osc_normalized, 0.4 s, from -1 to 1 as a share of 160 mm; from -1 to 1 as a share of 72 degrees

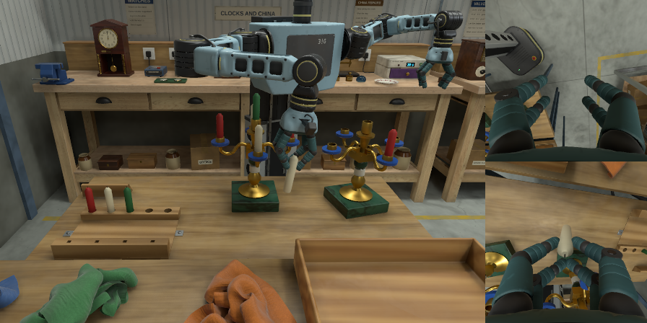R 468 -301 229, -4 -12 -99, -31 -94 13, 14, tips 18 -16 130, 19 15 130, -19 6 128, -19 -5 128. L 262 471 312, 0 0 -100, 57 82 0, 52, tips 19 34 131, 19 -34 131, -19 -34 131, -19 34 131. Base. Camera 1092 -750 574, -81 41 -42, 45 89 1

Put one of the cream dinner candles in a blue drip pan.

[0.094, 0.606, 0.284, -0.010, 0.002, 0.134, 1.00, 0.000, 0.000, 0.000, 0.000, 0.000, 0.000, 0.000, 0.000, 0.000, 0.000, 0.000, 0.000, 0.000, 0.002, -0.001, 0.000, 0.000, 0.000, 0.07, 0.000, 0.000, 0.000, 0.000, 0.000, 0.000, 0.000, 0.000, 0.000, 0.000, 0.000, 0.000, 0.000, 0.000, 0.000]
